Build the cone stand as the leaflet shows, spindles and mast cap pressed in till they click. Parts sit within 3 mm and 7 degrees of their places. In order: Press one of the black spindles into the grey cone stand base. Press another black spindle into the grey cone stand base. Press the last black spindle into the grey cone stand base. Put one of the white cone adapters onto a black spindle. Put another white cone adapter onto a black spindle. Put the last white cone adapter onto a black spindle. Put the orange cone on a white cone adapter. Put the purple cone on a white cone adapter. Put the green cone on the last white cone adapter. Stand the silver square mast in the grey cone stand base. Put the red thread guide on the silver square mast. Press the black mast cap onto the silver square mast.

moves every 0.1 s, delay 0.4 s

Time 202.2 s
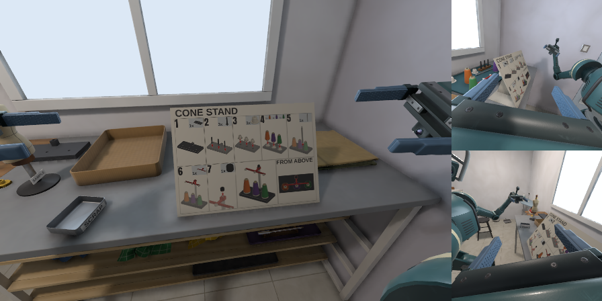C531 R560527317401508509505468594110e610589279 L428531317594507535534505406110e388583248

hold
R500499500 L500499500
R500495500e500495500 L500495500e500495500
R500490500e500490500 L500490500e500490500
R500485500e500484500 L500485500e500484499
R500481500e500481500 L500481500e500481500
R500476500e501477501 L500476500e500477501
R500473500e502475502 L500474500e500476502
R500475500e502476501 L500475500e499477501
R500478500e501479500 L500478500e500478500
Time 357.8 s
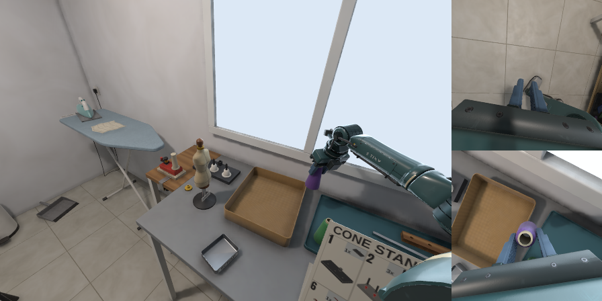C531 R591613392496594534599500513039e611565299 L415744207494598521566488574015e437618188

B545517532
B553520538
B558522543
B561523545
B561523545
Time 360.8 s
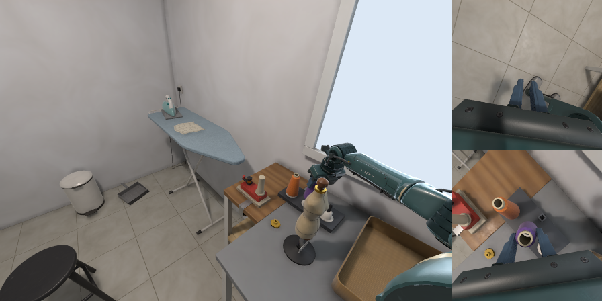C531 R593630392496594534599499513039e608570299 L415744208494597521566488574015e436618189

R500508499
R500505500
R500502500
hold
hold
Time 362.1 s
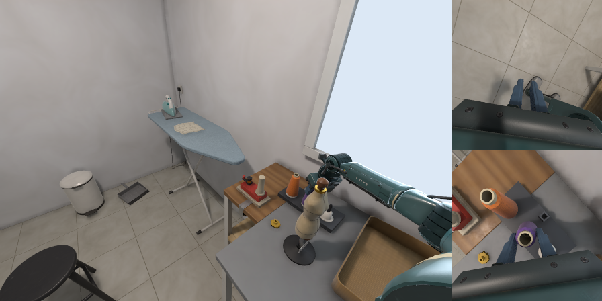C531 R593638392496594534599499513039e606573299 L415744208494597521566488574015e436618189

hold
R500500500500500500500
hold
R500499500
R500492499
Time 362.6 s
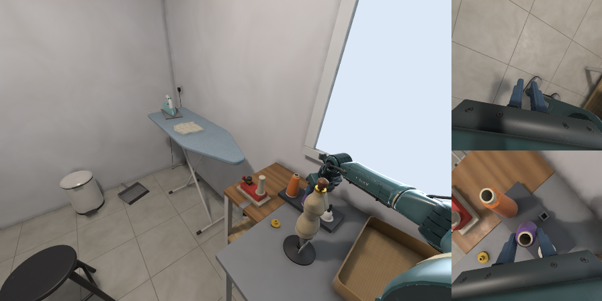C531 R593638391496594534599499513044e606573300 L415744208494597521566488574015e437618189

R501482497500501500500
R506472494500504500500
R512468492501509500500
R519476492501519500500
R525488493501528500500
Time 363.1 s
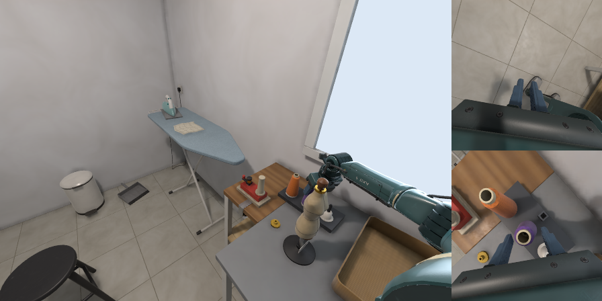C531 R593637391496594533599499513058e607573299 L415744208494597521566488574015e436618189

R527496494501532500500
R527498494502532500506
R525498494502530500500
R523497494501526500500
R518498495501519500500
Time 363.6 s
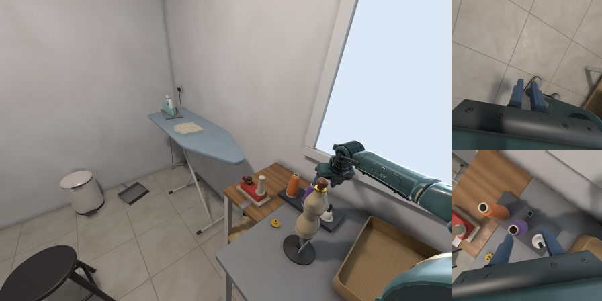C531 R601625388506594534599499487058e613567295 L415744208494597521566488574015e436618189

R513498497501512499500
R507499498500506499500
R502500499500502500500
hold
R500500500
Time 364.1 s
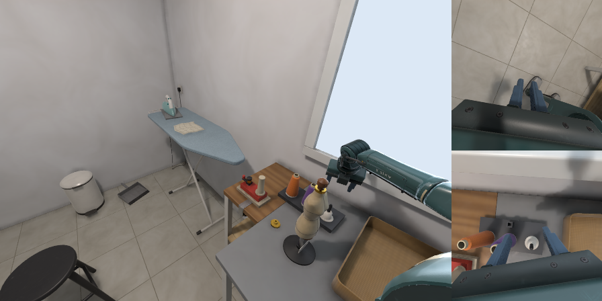C531 R613624385522593530581499441064e614566294 L415744208494597521566488574015e436618189

B500500499
B502503493
B507507481
B513513467
B519517454
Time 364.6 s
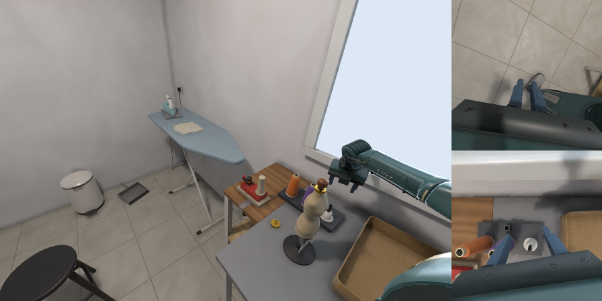C531 R615624384524593529578499437064e614565294 L415744208494597521566488574015e436618189

B524521443
B528524435
B530527428
B532528423
B532528423
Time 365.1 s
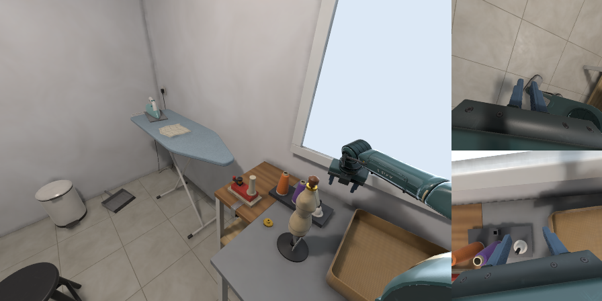C531 R615624384524593529578499437064e614565296 L415744208494597522566488574015e439618187

B531527425
B529526429
B527524436
B523520445
B518516456
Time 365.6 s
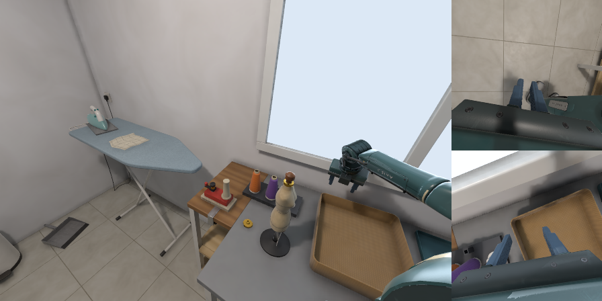C531 R615624384524593529578499437064e614565296 L415744208494597521566488574015e439618186

B512511469
B507507482
hold
B500500499
B500500499
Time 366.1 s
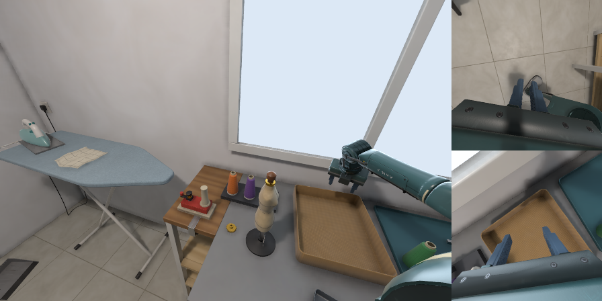C531 R615624384524593529578499437064e614565295 L415744207494598521566488574015e438618187

B501502496
B503503494
B504503492
B504504491
B504504489
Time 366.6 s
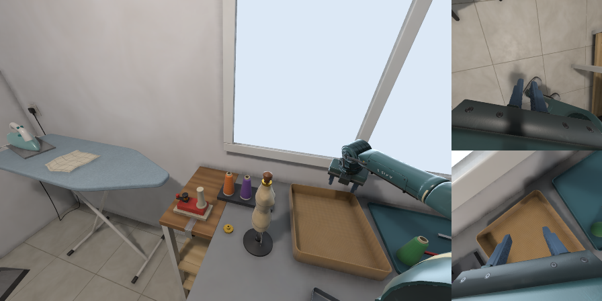C531 R615624384524593529578499437064e614565294 L415744208494597521566488574015e436618189

B504505488
B505505487
B505505486
B506506485
B506506485
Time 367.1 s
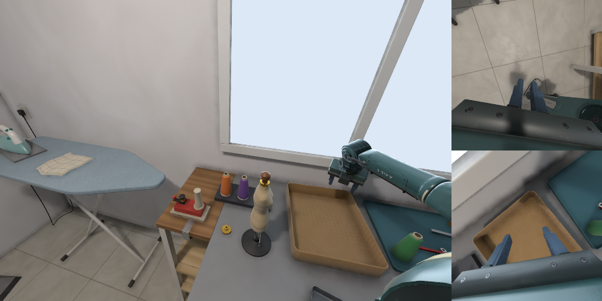C531 R615624384524593529578499437064e614565295 L415744208494597521566488574015e437618188

B507506484
B507506483
B507507482
B507507482
B507507482
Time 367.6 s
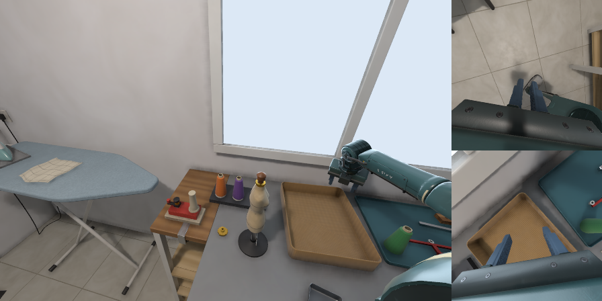C531 R615624384524593529578499437064e614565295 L415744208494597521566488574015e437618188

B507507482
B507507482
B507507482
B507507482
B507507483
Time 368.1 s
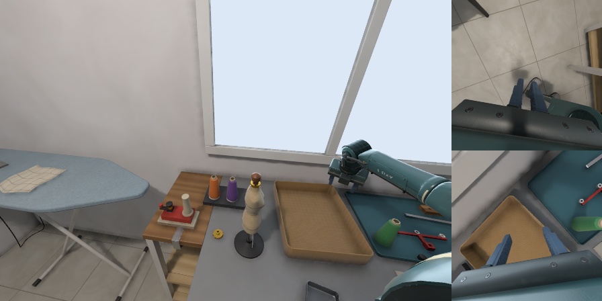C531 R615624384524593529578499437064e614565295 L415744208494597521566488574015e437618188

B507506484
B506506484
B506506485
B506505486
B505505487
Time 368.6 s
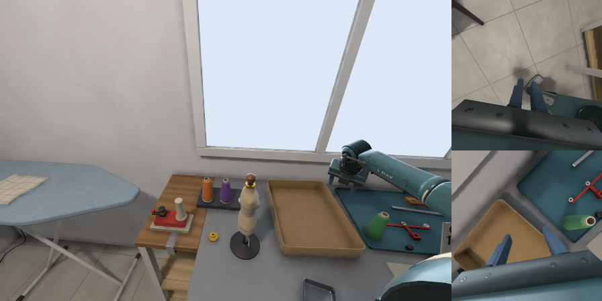C531 R615624384524593529578499437064e614565295 L415744208494597521566488574015e437618188

B504505488
B504504490
B504503491
B503503493
B502502494
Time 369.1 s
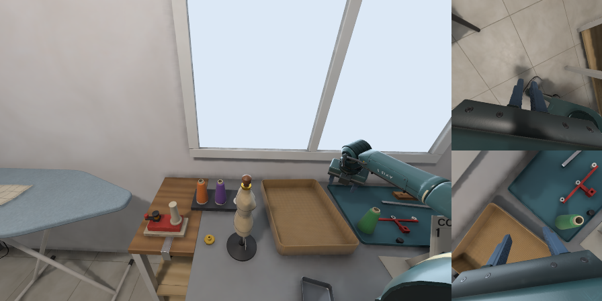C531 R615624384524593529578499437064e614565294 L415744207494598521566488574015e437618188

B502502496
B501501497
hold
hold
hold
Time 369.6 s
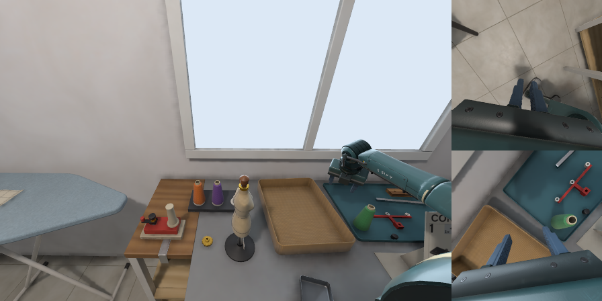C531 R615624384524593529578499437064e614565295 L415744208494597521566488574015e437618189

hold
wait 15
R504501497500505500500
R509503494500511500500
R515505490501519500500
R517506488501525500500
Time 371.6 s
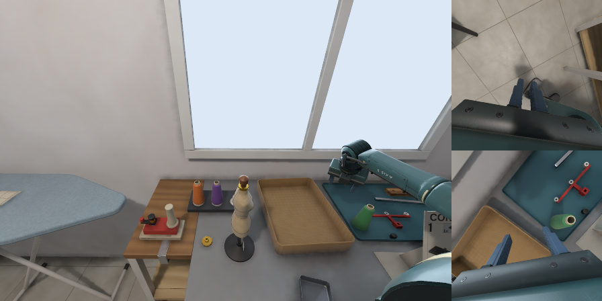C531 R615624384524593529578499437064e614565294 L415744208494597521566488574015e436618189

R518506487501529500500
R518507487500531500500
R519507486500532500500
R518507485501531499500
R519507485501527499500
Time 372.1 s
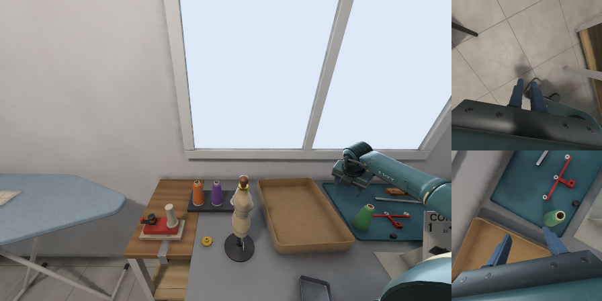C531 R621625380531592522559500420064e614566294 L415744208494597521566488574015e436618189

R519507485500520500500
R517506488500511500500
R514505491
R507503495
hold
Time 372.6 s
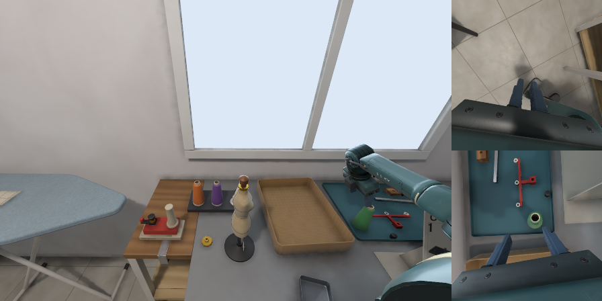C531 R630629373539592504509500400064e612568296 L415744208494597521566488574015e436618189

R500500500
hold
R501501500
R501508499
R502516499
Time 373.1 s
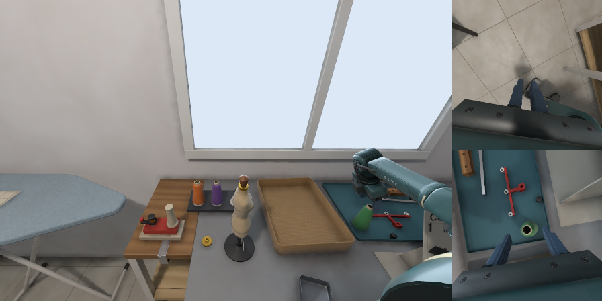C531 R636631369539592500499500400064e613568295 L415744208494597521566488574015e436618189

R504523499
R504525499
R504522499
R503515500
R502508500
